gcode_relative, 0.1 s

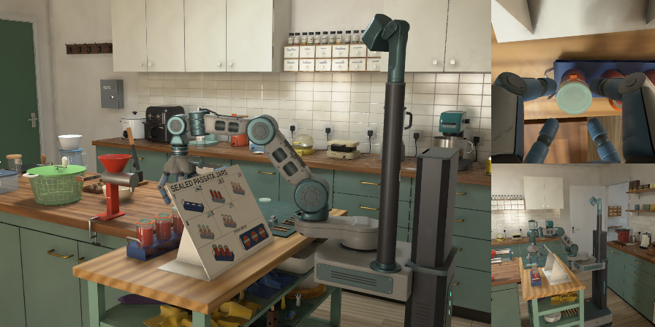R 653 189 153, 0 0 -100, 76 65 0, 65, tips 0 -42 157, 42 0 157, 0 42 158, -42 0 158. Base. Camera -393 1576 578, 49 -86 -17, -87 -49 1

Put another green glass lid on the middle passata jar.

G91 G1 X-5.0 Y-7.2 Z16.8 A0.5 B-1.3 C-0.3 S66.0
